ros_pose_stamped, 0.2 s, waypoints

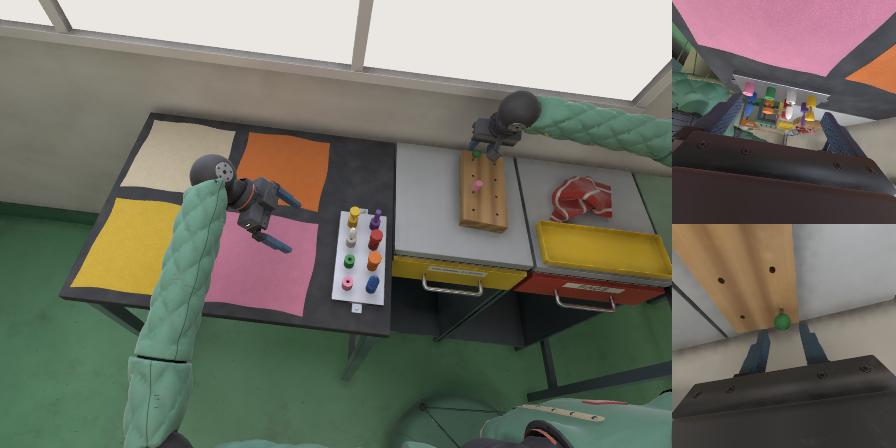R 821 -46 945, 33 -10 -94, 31 95 0, 42. L 631 516 963, -22 -67 -70, 95 -31 0, 110. Base. Camera 196 549 1709, 49 -16 -86, -19 -98 7
right_pose: {position: {x: 0.8212, y: -0.0464, z: 0.9449}, orientation: {x: 0.153, y: 0.973, z: -0.026, w: 0.172}}
right_gripper: {position: 0.0418}
left_pose: {position: {x: 0.6314, y: 0.5161, z: 0.9632}, orientation: {x: 0.747, y: 0.543, z: -0.312, w: 0.225}}
left_gripper: {position: 0.1100}
base: {forward: 0.0000, left: 0.0000, turn_left: 0.000}

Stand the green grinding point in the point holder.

right_pose: {position: {x: 0.8212, y: -0.0460, z: 0.9216}, orientation: {x: 0.154, y: 0.973, z: -0.025, w: 0.173}}
